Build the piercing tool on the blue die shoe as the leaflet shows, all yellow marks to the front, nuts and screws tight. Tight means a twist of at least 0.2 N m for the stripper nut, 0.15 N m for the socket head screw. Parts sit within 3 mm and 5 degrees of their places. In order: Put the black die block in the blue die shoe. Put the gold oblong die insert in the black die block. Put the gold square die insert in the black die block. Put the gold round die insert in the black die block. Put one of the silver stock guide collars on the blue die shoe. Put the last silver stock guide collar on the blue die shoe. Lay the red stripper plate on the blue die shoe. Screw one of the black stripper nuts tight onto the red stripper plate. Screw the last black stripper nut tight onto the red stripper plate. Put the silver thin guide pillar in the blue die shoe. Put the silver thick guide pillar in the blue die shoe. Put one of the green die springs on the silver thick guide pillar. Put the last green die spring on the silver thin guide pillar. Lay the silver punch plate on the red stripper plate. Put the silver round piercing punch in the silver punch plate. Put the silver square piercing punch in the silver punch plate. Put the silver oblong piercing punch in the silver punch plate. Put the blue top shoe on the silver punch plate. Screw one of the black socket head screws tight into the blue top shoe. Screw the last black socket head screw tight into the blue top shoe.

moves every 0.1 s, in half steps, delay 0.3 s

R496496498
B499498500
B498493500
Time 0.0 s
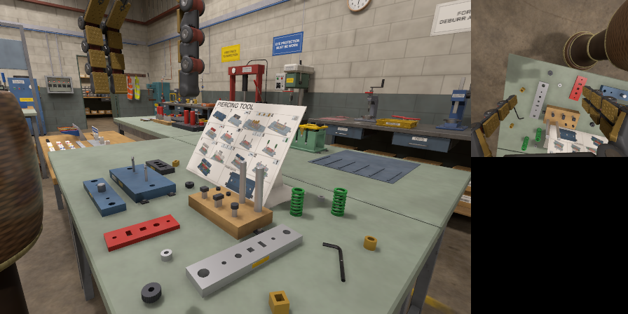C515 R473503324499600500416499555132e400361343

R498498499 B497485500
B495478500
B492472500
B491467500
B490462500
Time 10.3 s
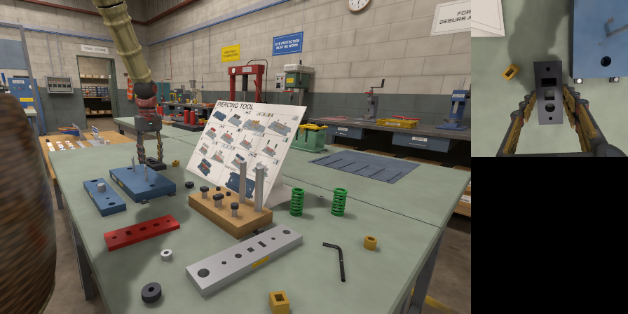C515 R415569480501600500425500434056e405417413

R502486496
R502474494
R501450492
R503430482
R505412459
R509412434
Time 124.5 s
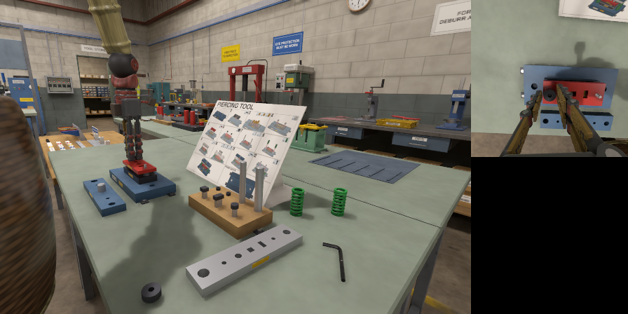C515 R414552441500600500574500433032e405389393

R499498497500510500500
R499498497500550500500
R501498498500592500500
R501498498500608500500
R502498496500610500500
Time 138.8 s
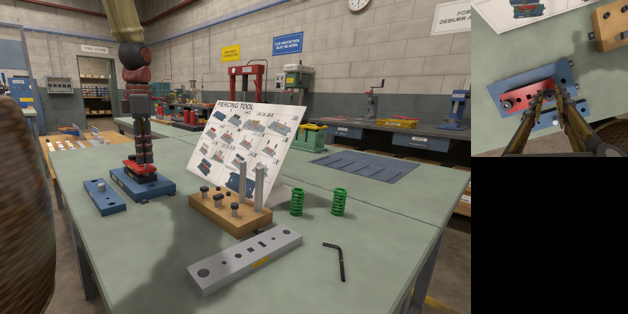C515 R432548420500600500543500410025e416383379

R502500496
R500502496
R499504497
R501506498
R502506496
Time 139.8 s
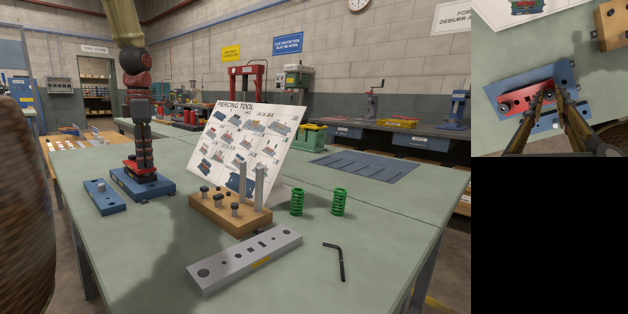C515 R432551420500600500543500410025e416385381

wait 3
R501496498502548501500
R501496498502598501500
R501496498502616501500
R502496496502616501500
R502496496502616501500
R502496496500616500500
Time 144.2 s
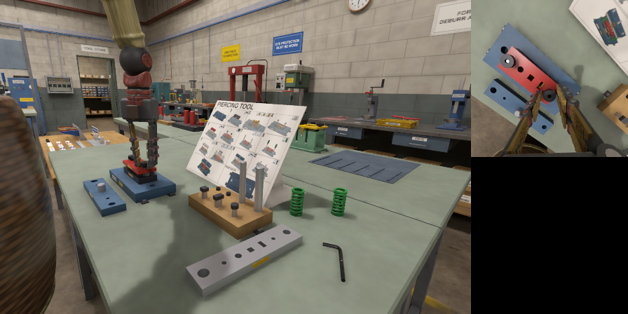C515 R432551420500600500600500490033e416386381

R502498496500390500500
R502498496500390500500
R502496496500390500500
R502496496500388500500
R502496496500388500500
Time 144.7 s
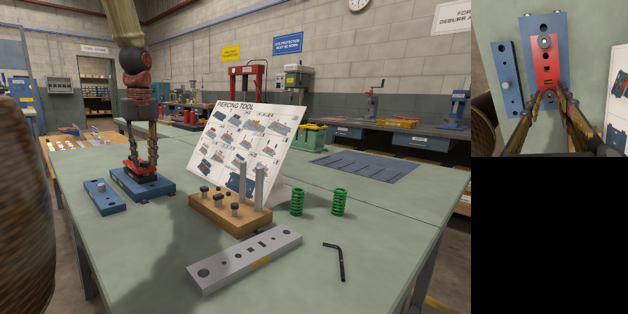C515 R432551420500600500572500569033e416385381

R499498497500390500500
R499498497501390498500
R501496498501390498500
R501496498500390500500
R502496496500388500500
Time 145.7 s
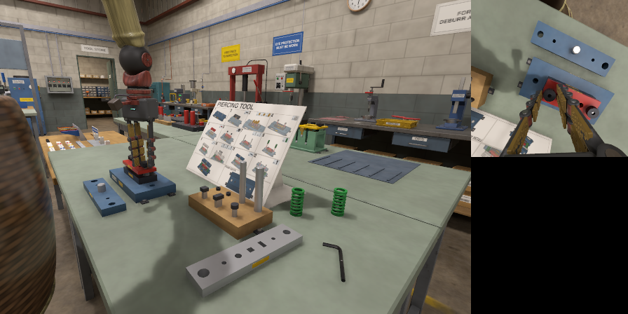C515 R432551420500600500404500528033e416385381

R502498496500390500500
R502498496500390500500
R501496498501390498500
R499496497501390498500
R499496497500388500500
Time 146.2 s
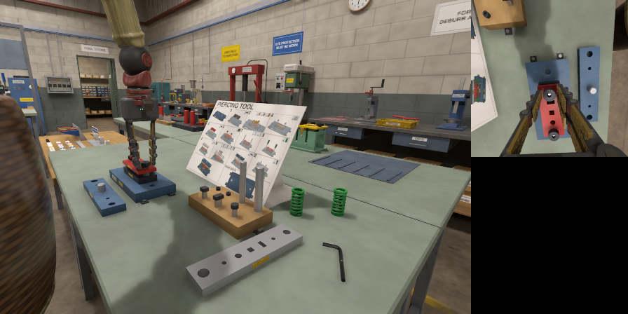C515 R432551420500600500428500431033e416385381

R502498496500388500500
R502498496500390500500
R500496496500414500488
R499496497500458500500
hold
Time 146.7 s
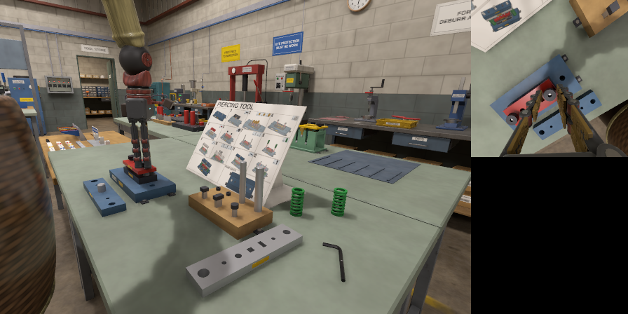C515 R432551420500600500524500403033e416385381

hold
hold
hold
hold
hold
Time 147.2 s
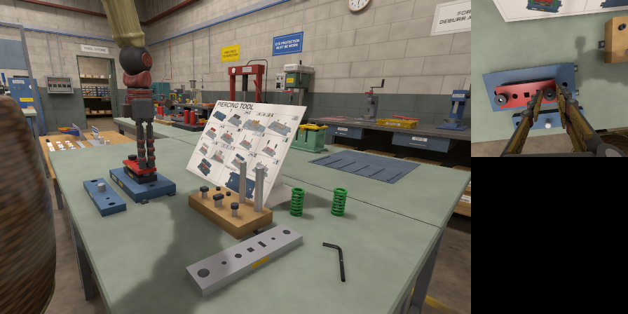C515 R432551420500600500559500420028e416385381

R501496498500524500493
R501496498500570500504
R502496496502600501500
R502496496502610501500
R502496496500610500500
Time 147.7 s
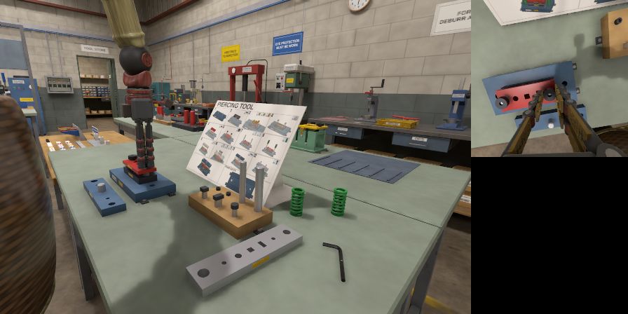C515 R432551420500600500547500412026e416385381

R502496496500610500500
R502496496500612500500
R502496496500612500500
R502496496502610501500
R502496496502610501500
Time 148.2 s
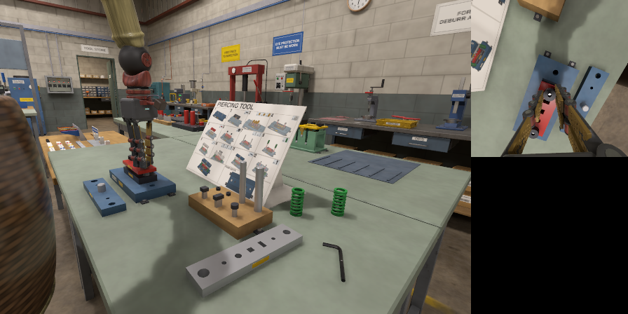C515 R432551421500600500458500409026e416385381

R500496496501612503500
R500496496499612502500
R500496496500610500500
R500496496500610500500
R500496496502612501500
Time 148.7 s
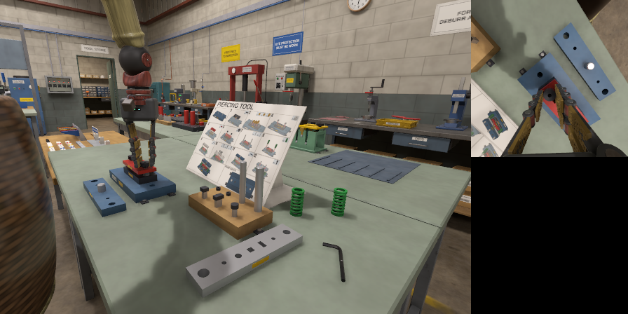C515 R432551421500600500400500502026e416385381

R500496496502612501500
R499496497501610503500
R499496497501610503500
R499496497502612501500
R499496497502612501500
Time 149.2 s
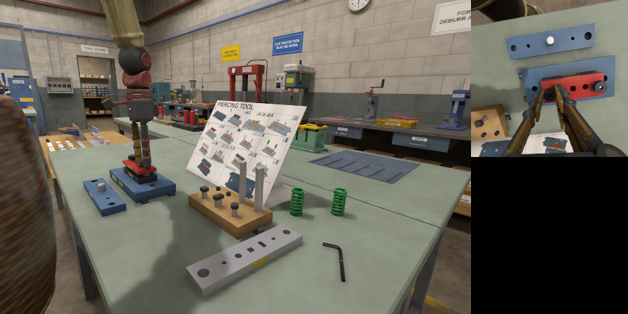C515 R432551420501600500451500587026e416385381

R499496497502610501500
R499496497502610501500
R499496497502610501500
R501496498502612501500
R501496498502612501500
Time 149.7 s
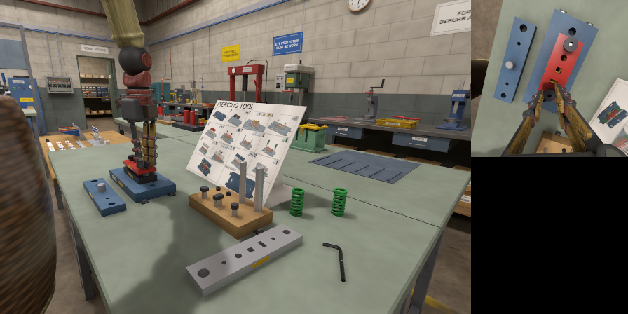C515 R432551420500600500542500591026e416385381

R501496498502610501500
R501496498502586501500
R501496498500542500500
hold
hold
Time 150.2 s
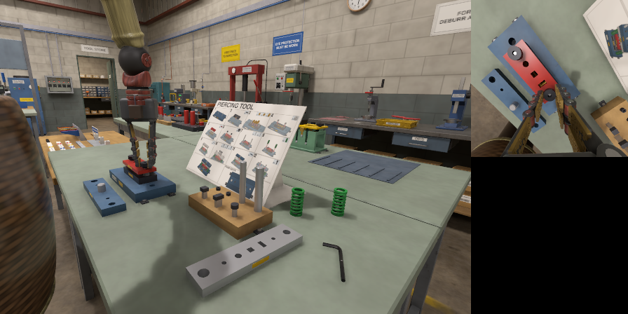C515 R432551420500600500600500501026e416385380

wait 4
R501494498
hold
hold
R501494498502500501510
R501494498502500501507
R501494498500500500500
hold
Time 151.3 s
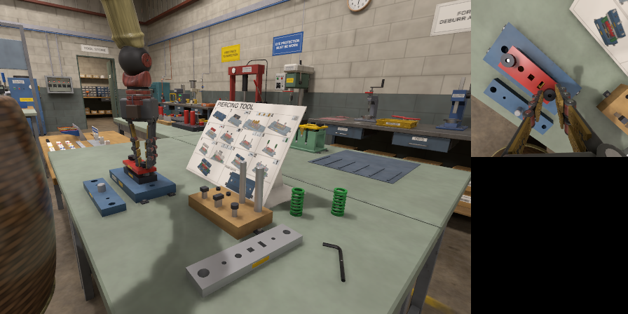C515 R432551420500600500600500491026e416386381

R500498496
hold
R500498496500476500500
R500496496500430500500
R500496496500400500500
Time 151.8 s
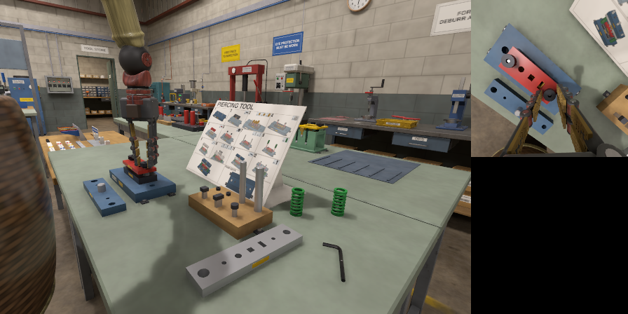C515 R432551421500600500600500491033e416385380

R502496496500390500500
R502498496500390500500
R501498498500390500500
R501498498500388500500
R502496496501388498500
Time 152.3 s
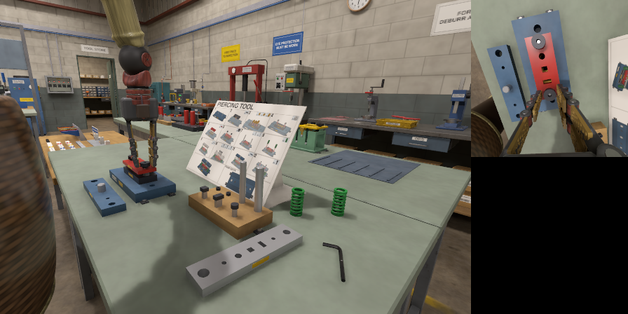C515 R432551420500600500578500562033e416385380

R500496496501390498500
R499496497498390499500
R501498498498390499500
R501498498500390500500
R502496496500390500500
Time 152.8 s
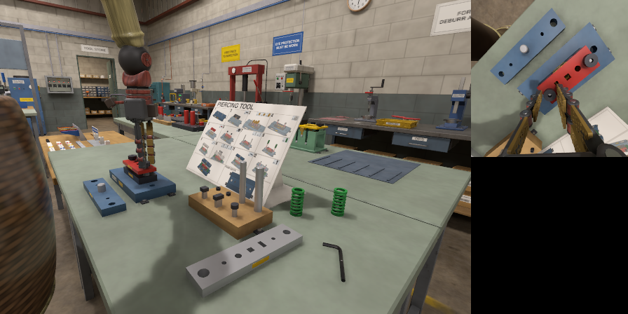C515 R432551420500600500496500600033e416385380

R502496496500388500500
R502496496500388500500
R501498498501390498500
R501498498501390498500
R499496497500390500500
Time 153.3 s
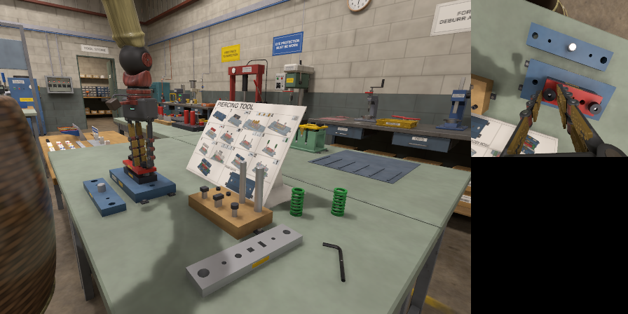C515 R432551420500600500407500537033e416385380

R499496497500390500500
R502496496501388498500
R502498496501388498500
R501496498498390499500
R499496497498390499500
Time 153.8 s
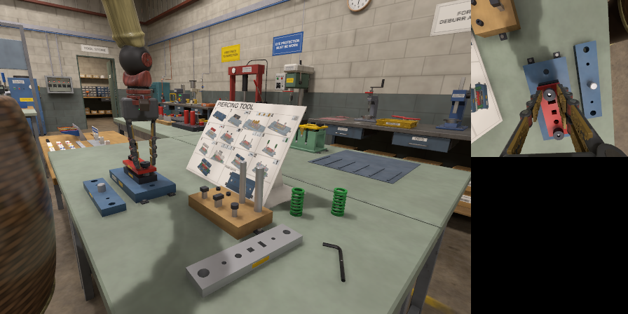C515 R432551420500600500421500439033e416385380

R499496497500390500500
R500498496500390500500
R502498496501388498500
R501498498501414498488
R501496498500460500500
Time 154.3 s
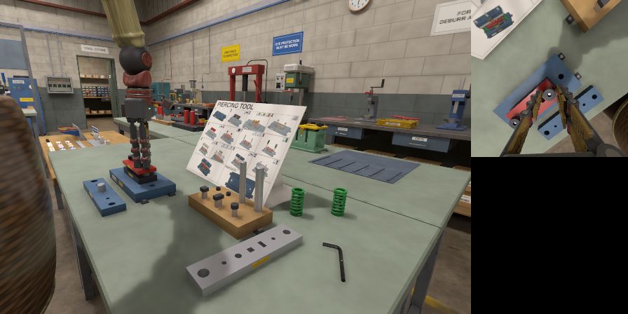C515 R432551420500600500513500401033e416385380

R501496498500490500500
hold
hold
hold
hold
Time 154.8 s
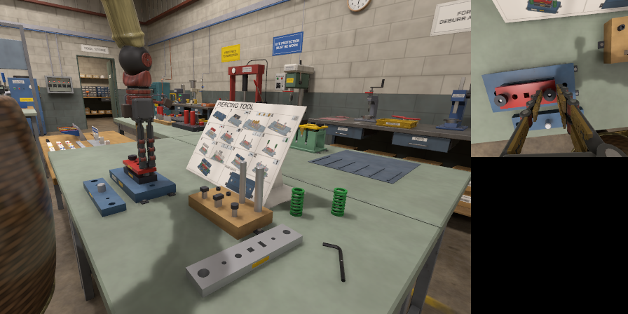C515 R432551420500600500559500419033e416385381

hold
R500496496500524500493
R500496496502568501504
R500496496501600503500
R500496496501610503500
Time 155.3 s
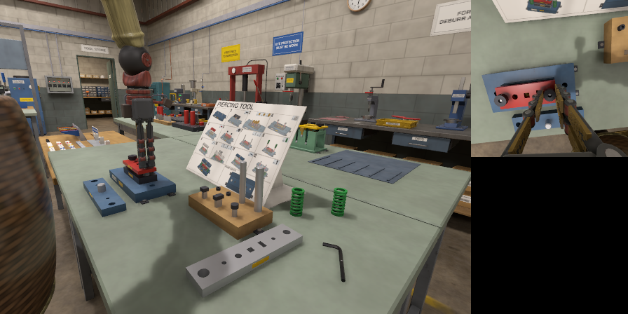C515 R432551421500600500557500418026e416385381

R500498496500612500500
R500498496500612500500
R500498496501610503500
R500498496501610503500
R500498496500612500500
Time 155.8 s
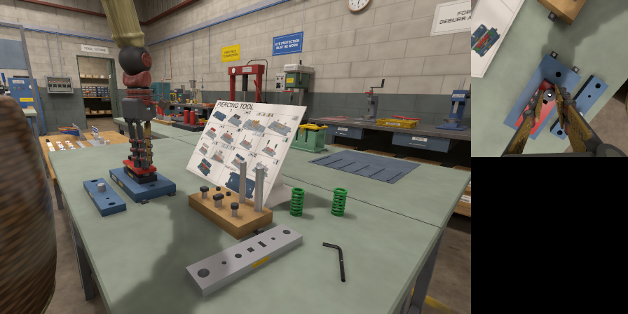C515 R432551420501600500467500406026e416385380

R499498497500612500500
R499498497501610503500
R499498497501610503500
R499498497502610501500
R499496497502610501500
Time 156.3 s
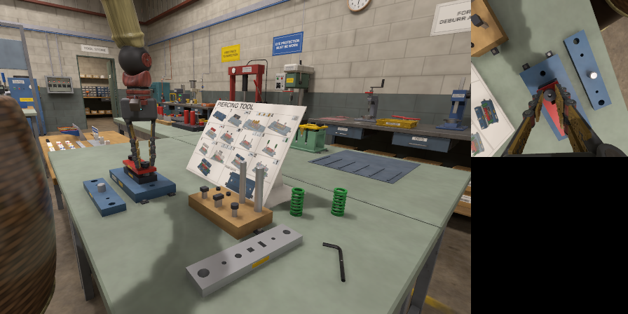C515 R432551420501600500404501471026e416385381

R499496497501612503500
R499496497501612503500
R499496497502610501500
R501496498502610501500
R501496498502612501500
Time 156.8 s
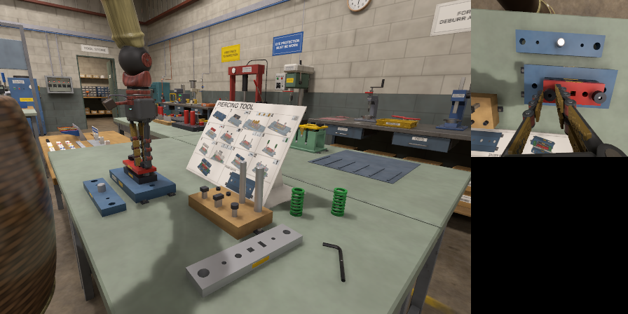C515 R432551420500600500434500575026e416385381

R501496498502612501500
R501496498502610501500
R501498498502610501500
R502498496502612501500
R502498496502612501500
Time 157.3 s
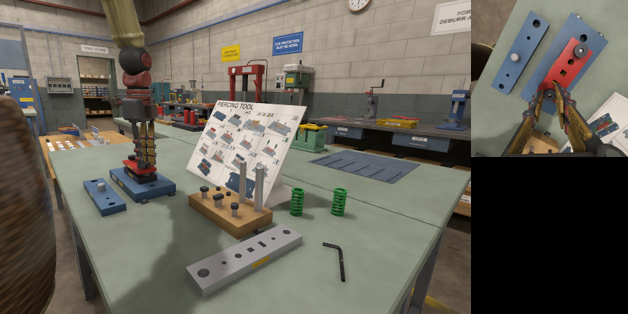C515 R432551420500600499532501595026e416386381

R502498496500610500500
R502496496500610500500
R502496496500586500500
R500496496500542500500
hold
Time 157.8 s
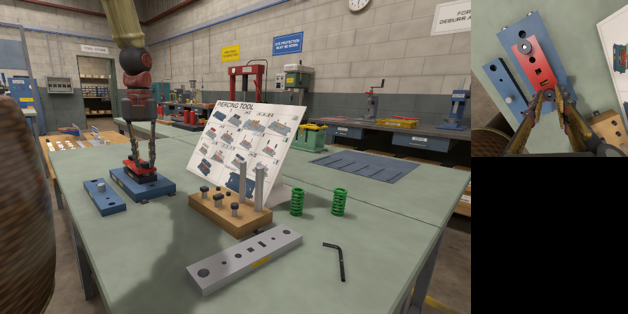C515 R432551420500600500598500520026e416386381

hold
R500496496500500500510
R500496496500500500507
hold
hold
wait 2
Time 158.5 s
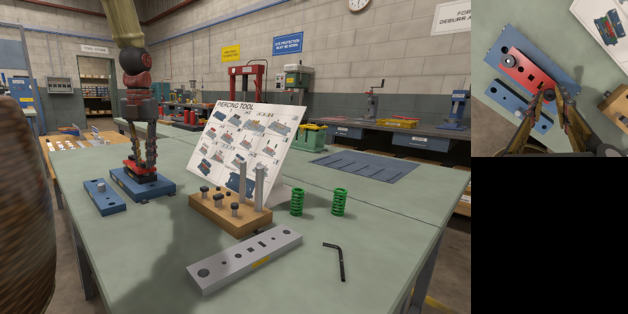C515 R432551420500600500600500491026e416386380

R501498498500492500500
R501498498500452500500
R501498498500412500500
R501496498500394500500
R502496496500390500500
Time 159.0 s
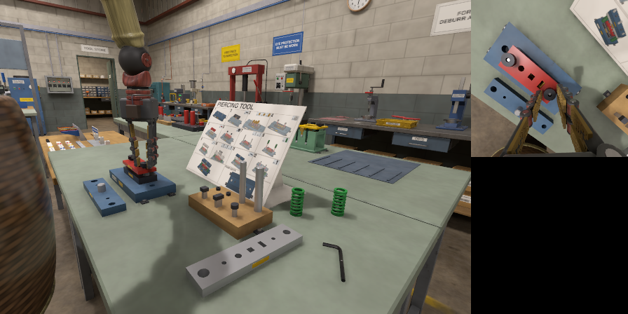C515 R432551420500600500600500493033e416386380

R502496496500388500500
R502498496500388500500
R501498498500390500500
R501498498500390500500
R501496498501390498500
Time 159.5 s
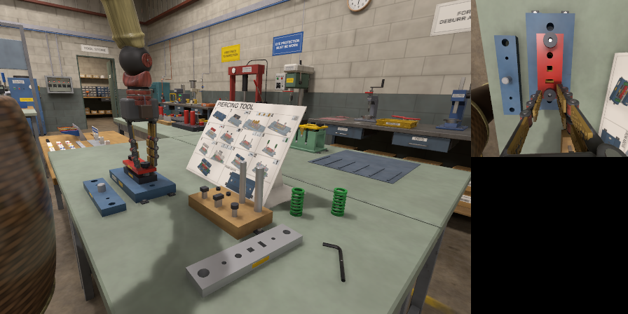C515 R432551420500600500564500577033e416386381

R500496496501390498500
R500496496500388500500
R501498498500388500500
R501498498500390500500
R501498498498390499500
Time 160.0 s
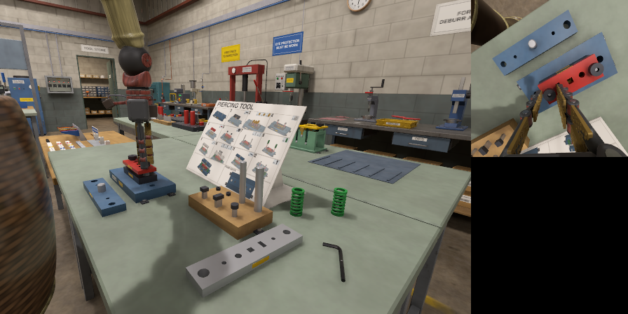C515 R432551420500600500466500594033e416386380

R501496498501390498500
R501496498500390500500
R500496496500388500500
R502498496501388498500
R502498496501390498500
